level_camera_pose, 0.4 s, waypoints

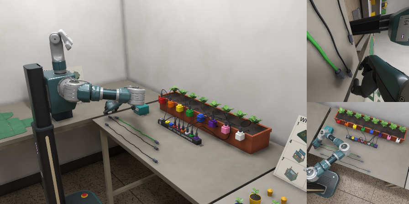R -333 801 1935, -41 75 53, -79 0 -61, 17, tips 17 25 106, 17 69 108, 7 43 74, -10 40 66, -22 39 59. Base. Camera 836, -1 35 94, 100 4 0
R417700734459575553421500439017t500500500i500500500m500500500r500500500l500500500 B500500500

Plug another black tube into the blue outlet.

R416709734462574556418502443017t499499501i499500500r500500499
